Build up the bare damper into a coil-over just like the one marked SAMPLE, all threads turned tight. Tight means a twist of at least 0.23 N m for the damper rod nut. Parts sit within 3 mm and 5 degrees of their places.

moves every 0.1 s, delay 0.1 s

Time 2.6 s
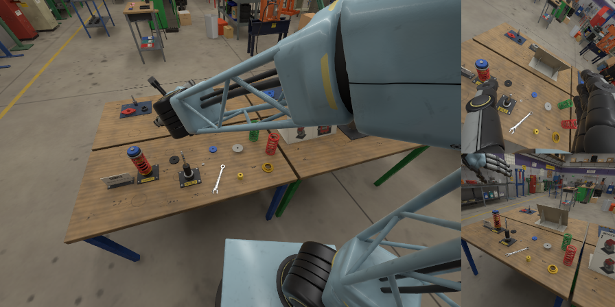C550 R453591384470549582577461551152t500408676i530590678m500590678r470590678e552503261

hold
Ri500503499r500503499
Ri500513494r500513494
Ri500520490r500520490
Ri500527483r500527483
Ri500521485r500521485
Ri500514489r500514489
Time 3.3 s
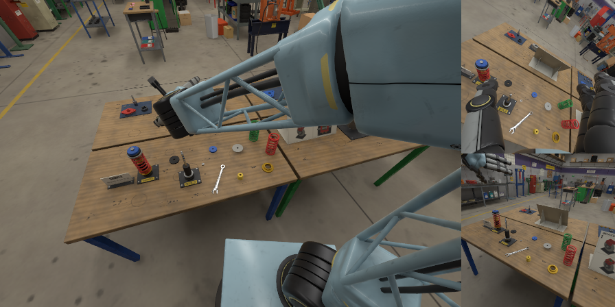C550 R453591384470549582577461551152t500407676i530614665m500590678r470614665e552503261

Ri500507494r500507494
hold
hold
R505507503t500504500m500497500
R512517509t500507500m500493500
R520529515499502501500t500510500m500490500
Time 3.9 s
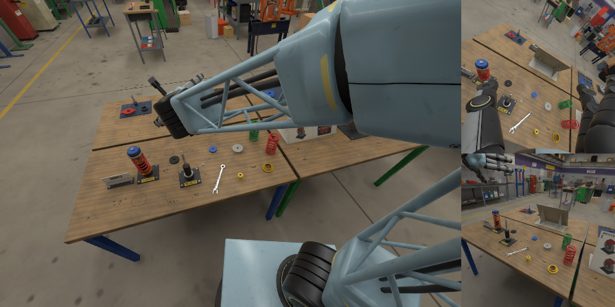C550 R454592384470549582577461551152t500408676i530624657m500589678r470624657e552503262

R527536520497504502500t500510499m500490499
R531540521496505502500t500510499m500490499
R533541521496505502500t500508500m500490500
R534541519496505502500t500506500m500490500
R535540519496505502500t500506500m500489500
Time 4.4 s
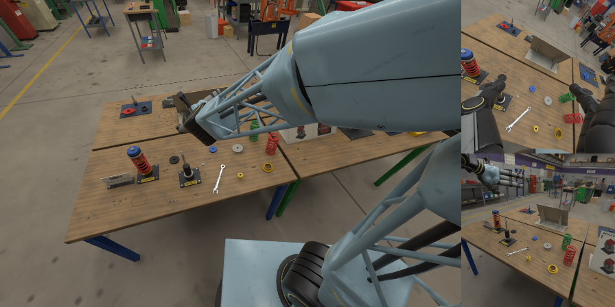C550 R468611394474553581581466548126t500423676i530624657m500573678r470624657e545503269

R536540517496506502500t500507500m500489500
R537540516496506502500t500508500m500489500
R538539515496505503500t500508499m500489500
R539539514496505503500t500508500m500489500
R539539512496506502500t500509500m500495500
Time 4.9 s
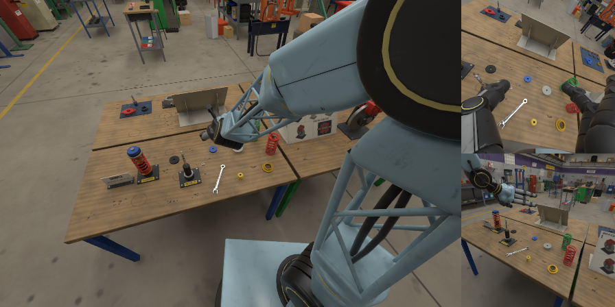C550 R487633403479558579586473543100t500433676i530624657m500556678r470624657e538506282

R538539511496506502500t500509500m500496500
R539539509497505503500t500509500
R541540508497505503500t500509500
R541539506496505503500t500501500i500499501m500494500r500499501
R540538505496506503500t500507499i500494505m500484498r500494505
